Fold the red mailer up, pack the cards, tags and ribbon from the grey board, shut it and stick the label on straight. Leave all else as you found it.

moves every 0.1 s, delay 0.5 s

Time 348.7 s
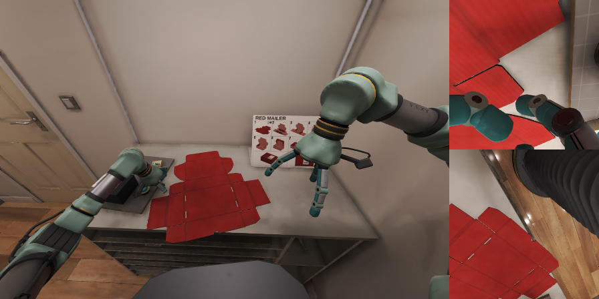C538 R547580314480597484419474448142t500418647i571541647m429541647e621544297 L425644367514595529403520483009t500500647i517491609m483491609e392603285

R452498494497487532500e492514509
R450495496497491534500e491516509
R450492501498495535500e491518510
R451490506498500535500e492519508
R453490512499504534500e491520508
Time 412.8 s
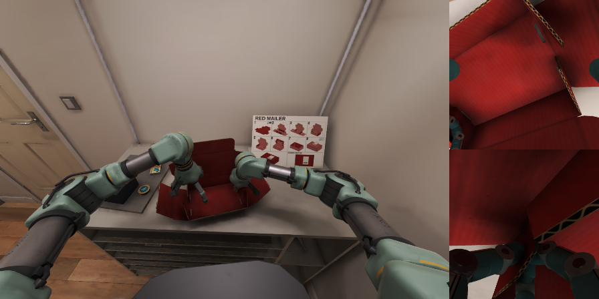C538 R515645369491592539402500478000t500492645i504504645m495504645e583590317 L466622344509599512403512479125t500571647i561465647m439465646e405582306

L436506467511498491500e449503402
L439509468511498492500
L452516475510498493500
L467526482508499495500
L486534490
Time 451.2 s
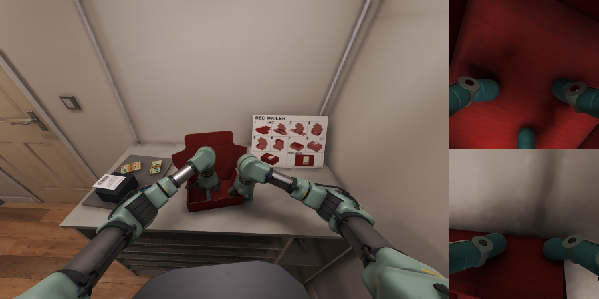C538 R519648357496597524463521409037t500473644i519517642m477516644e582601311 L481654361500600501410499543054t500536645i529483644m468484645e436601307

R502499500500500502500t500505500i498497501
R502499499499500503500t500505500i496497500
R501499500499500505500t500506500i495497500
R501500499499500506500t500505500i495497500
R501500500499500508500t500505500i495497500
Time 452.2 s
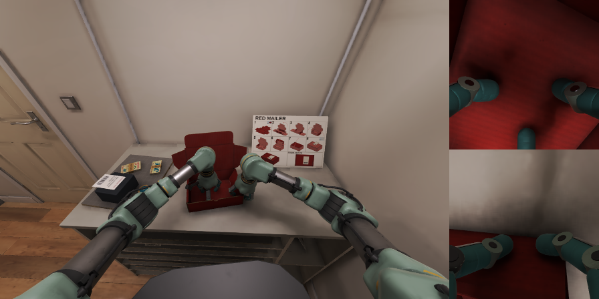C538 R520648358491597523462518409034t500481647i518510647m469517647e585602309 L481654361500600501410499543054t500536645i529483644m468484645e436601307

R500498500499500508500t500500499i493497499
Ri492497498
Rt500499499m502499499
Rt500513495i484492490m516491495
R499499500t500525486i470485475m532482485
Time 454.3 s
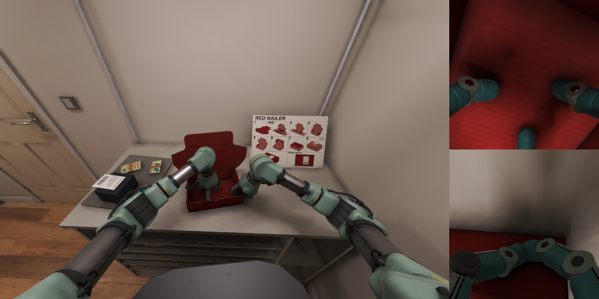C538 R520648358480595523457513411008t500495644i506502646m480513645e589604305 L481654361500600501410499543054t500536645i529483644m468484645e435601306

R498503500502505493500m531479475
R498503500
R498503500501502497500
hold
hold
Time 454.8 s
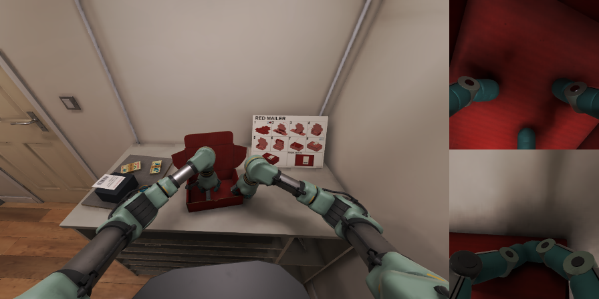C538 R520648358487596527454518413006t500496644i506502646m482513644e586604307 L481654361500600501410499543054t500536645i529483644m468484645e436601307

hold
R499503499500500498500
R499504499500500496500
R498505499501500494500
R498506499501501493500m529479477
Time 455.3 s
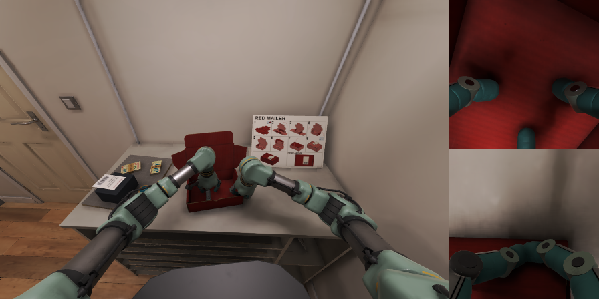C538 R520648358495595529452523416005t500496644i506503646m483513643e584603309 L480654362500600501410499543054t500536645i529483644m468484645e436601307

R498506499501500493500
R498506500500500494500
R498506500500500495500
hold
R499506499m527480478
hold
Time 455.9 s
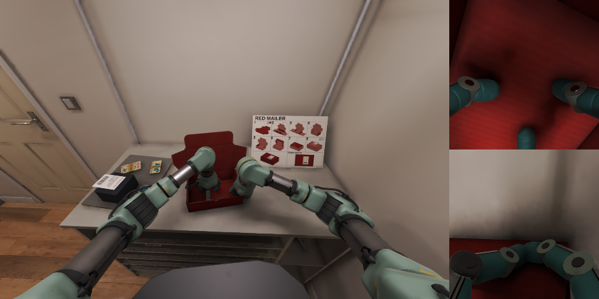C538 R520648358499595531453527416004t500496644i505503646m484513643e582603310 L481654362500600501410499543054t500536645i529483644m468484645e436601307

hold
L500500498500500500500t500497501i496502501m501498501
L501488500t500485497i482510495m515506496
L501470501t500473491i468518485m530514487e500488507
R499506499 L501451502t500465483i461523473m539521476
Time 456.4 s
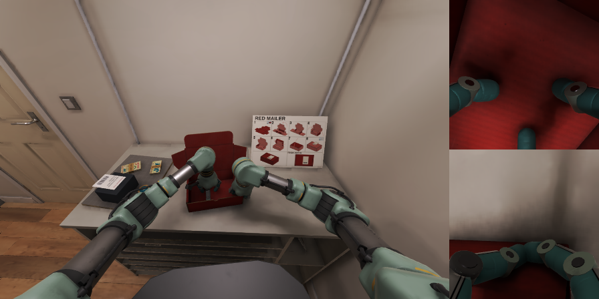C538 R520648359505595532454530416004t500496644i505503646m485512643e580602311 L480654362500600501410499544054t500537645i529483644m468484645e436601307

L501440500t500473486i470518478m531517479
L501439500501500499500t500514509i515490513m487492511
L501455500t500512510i513491513m489492513
Lt500509508i511493511
L500490500500500499500t500493502i503498504m498498504
Lt500522505i498501501m503502501
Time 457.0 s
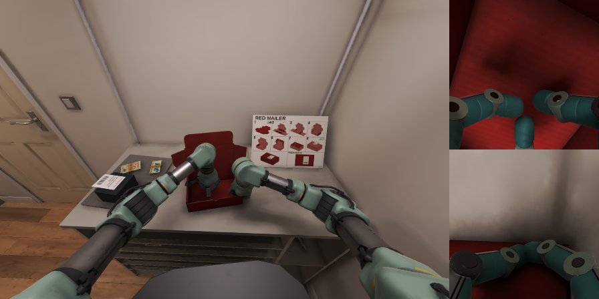C538 R520648358505595531454530416003t500497644i505503646m485512642e580602311 L481647361500600501410499543000t500512638i503499634m492496635e435598308

Lt500550500i496502501m505503500
R499499499500500500500 L499499499t500541498i496502500m505503500
Lt500513496i495503500m505503500
Lt500497497i495503499m505503499
Lt500494499i495503500m505503500
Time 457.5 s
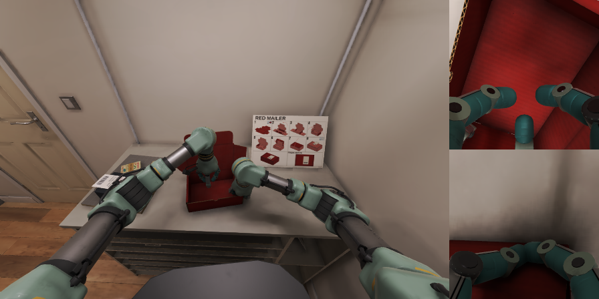C538 R520648358505595532454530416003t500497644i505503646m485512642e580602311 L482631362501600502410500543021t500519647i515492646m482490647e433589312

Lt500496500i495503500m505503500
Lt500495500m505502500
Rt500527479i464478462m525481480 L504493501501500496500t500495500m505502500
Rt500522485i469481471m519484486 L513481506504499489500t500495500m504502499
Rt500524483i466480468m522483484 L525475512507498480500t500495500
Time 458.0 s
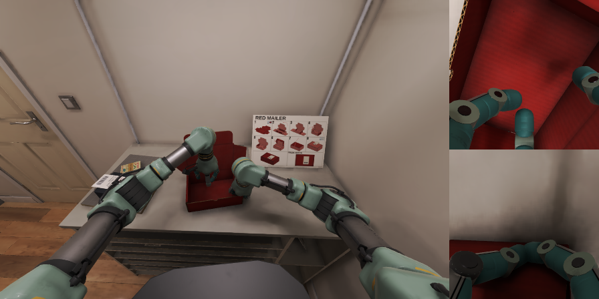C538 R519648358505595532454530416003t500497644i505504646m485512642e580602310 L482631361501600502410500543035t500555647i509495647m489494647e432589311

Rt500527479i464478462m526481480 L536477518510497472500t500495500
Rt500529478i462478460m528480478 L544486521510496470500t500495500
Ri462478459 L548495521509497475500t500495500
L550501519507497481500t500495500
Ri462477459 L551505515505498487500t500495500
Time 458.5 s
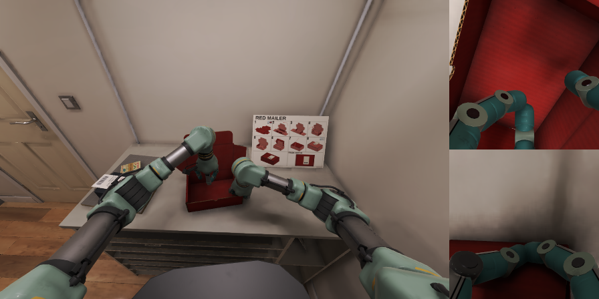C538 R519648358505595532454530416004t500497644i505504646m485512643e580602310 L483630362505600503410503543026t500548647i506497648m493497648e432589311

L543505511504499492500t500495500
L528503506t500495500
Lt500494500
Lt500494500
Rm528479477 Lt500494500
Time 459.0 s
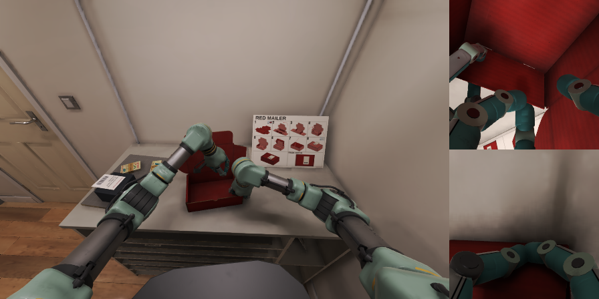C538 R520648358505595532454530416003t500497644i505504646m485512643e580602310 L501624370538591515414529541020t500541647i507498648m493497648e438595309

L499499498t500494500
Lt500494500
Lt500494500
Lt500494500
L498498497t500494500
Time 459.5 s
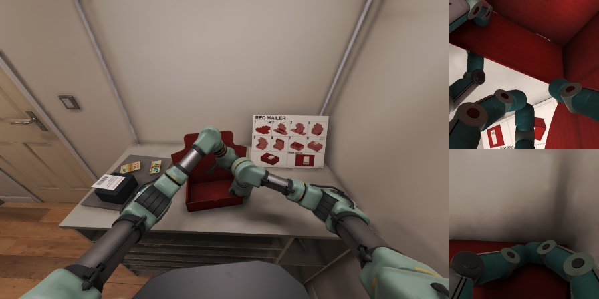C538 R519648358505595532454530416003t500497644i505504646m485512643e580602310 L512626374544588518415533542015t500533647i507498648m493497648e446596309

L497498497t500494500
Lt500494500
Lt500494500
Lt500494500
Lt500494500
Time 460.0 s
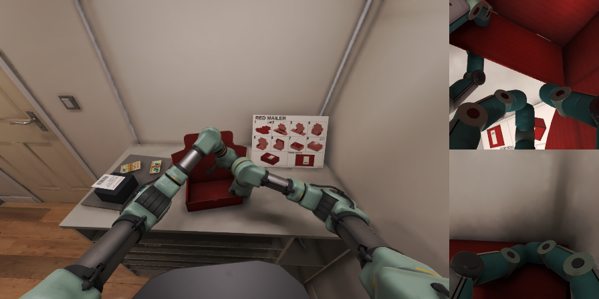C538 R519648358505595532454530416003t500497644i505504646m485512643e580602310 L512626374544588518415533542009t500524647i507498648m493497648e446596309

Lt500494500
L499503500500500499500t500494500
L498510502t500494500
L498515503t500493496i490505494m510505494
L499516502500500499500t500495497i492504496m508504496
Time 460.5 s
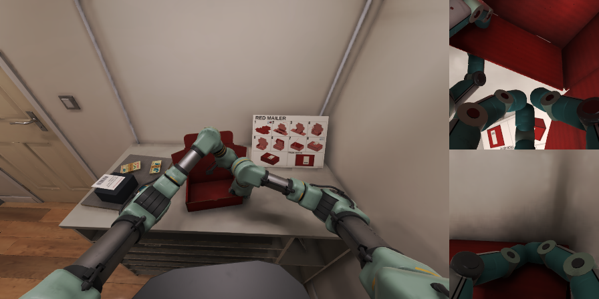C538 R519648358505595532454530416003t500497644i505504646m485512643e580602310 L512626373544588518415533542003t500514647i507498648m493497648e446596309

L499515500
L499513499
L499513498
R500501499 L498513498i493503496m507504496e505507496
R500502499 L498513498
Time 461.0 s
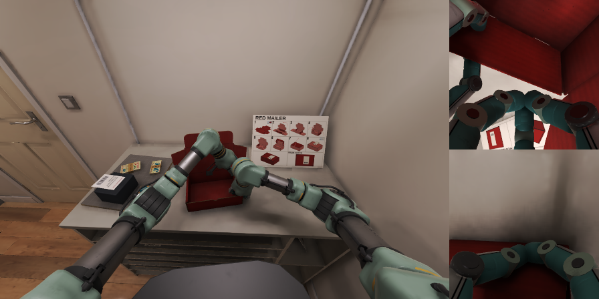C538 R519648358505595532454530416003t500497644i505504646m485512643e580602310 L511629374545588518416534542000t500508648i506497648m494496648e446597308

R500503499 L497514499i494503496m506504496
R500504499 L497518499
R500505499 L496522499499500501500i495504497
Rm526481478 L496523498
hold
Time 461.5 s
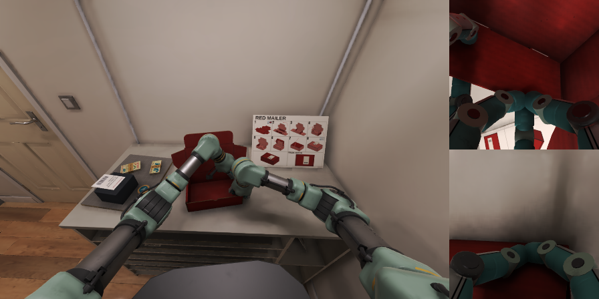C538 R519648358505595532454530416003t500497644i505504646m485512643e580602310 L511635374545587518416535542000t500508647i506497648m494497648e446600307

hold
hold
hold
R500506499 L498524497
R500507499 L498528497i495504497
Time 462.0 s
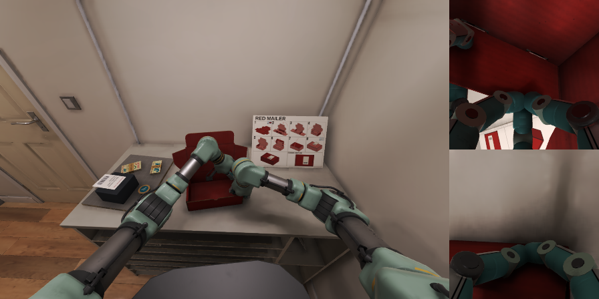C538 R520648359505595532454531417002t500497644i505504646m486511642e580602311 L511636376547586520417536542000t500508647i506496647m493494647e447602307

Lt500497498
hold
hold
Li495503497
Lt500498499
